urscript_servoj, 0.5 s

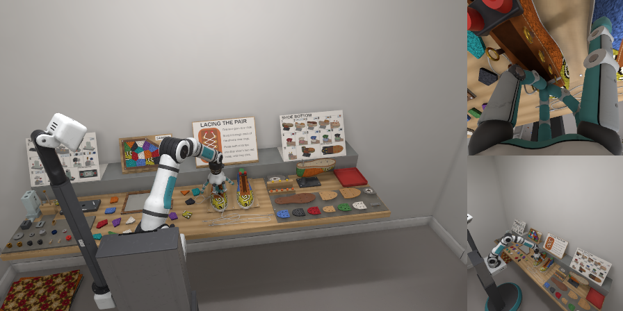R joints 30 34 96 3 46 137, 572 -279 95, 8 0 -100, -98 -20 -7, 2, tips 0 -10 133, 100 -32 140, 7 8 133, -4 3 134, -89 -29 145. Torso joints 693. Base. Camera -833 -279 1203, 85 -6 -53, -10 -99 -5
servoj([0.5168, 0.6010, 1.6739, 0.0538, 0.7998, 2.3845])
rq_move(252)
set_thumb([0.000, -0.010, 0.133])
set_index([0.100, -0.032, 0.140])
set_middle([0.007, 0.008, 0.133])
set_ring([-0.004, 0.003, 0.134])
set_little([-0.089, -0.029, 0.145])
set_torso([0.693])
set_base([0.000, 0.000, 0.0000])

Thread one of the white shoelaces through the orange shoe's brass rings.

servoj([0.4821, 0.5997, 1.6826, -0.0716, 0.7711, 2.6018])
rq_move(255)
set_thumb([0.000, -0.007, 0.130])
set_index([0.099, -0.032, 0.141])
set_middle([0.004, 0.005, 0.130])
set_ring([-0.001, 0.000, 0.131])
set_base([0.000, 0.000, -0.0002])
